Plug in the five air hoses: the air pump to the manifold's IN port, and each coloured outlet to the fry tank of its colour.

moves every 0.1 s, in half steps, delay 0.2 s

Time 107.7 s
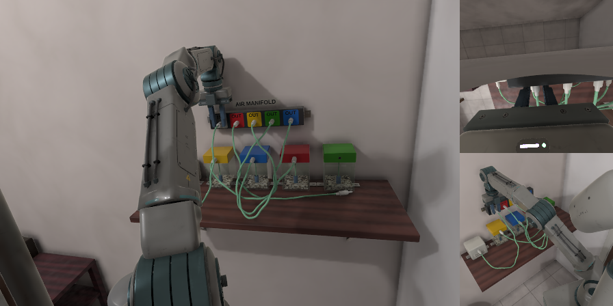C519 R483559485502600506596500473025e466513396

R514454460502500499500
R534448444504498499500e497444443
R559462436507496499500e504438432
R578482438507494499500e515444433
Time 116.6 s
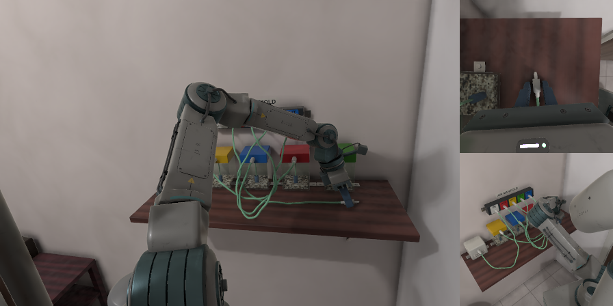C519 R576616428533594494483500402024e479527405

hold
R500502500
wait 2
R500488500
R499474498e493490495
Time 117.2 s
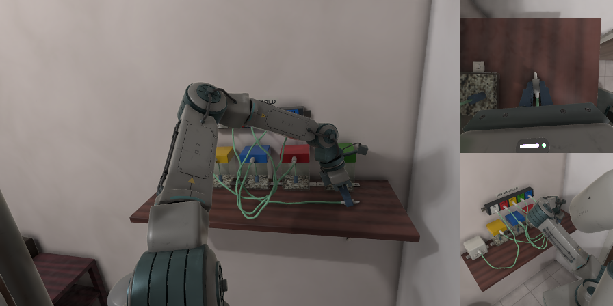C519 R576616428533594494483500402013e479527405

R499462496501490502500e494476487
R499458496500478503500
R499462496498470504500
R499468498499466506500
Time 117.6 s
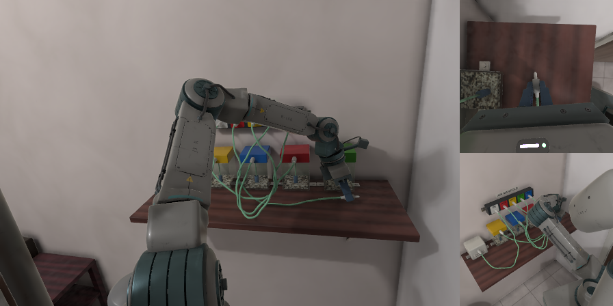C519 R576610428533594496488500401013e479524404

R499472498499464506500
R499470496499464506500
R497470497499462506500
R496472498499462506500
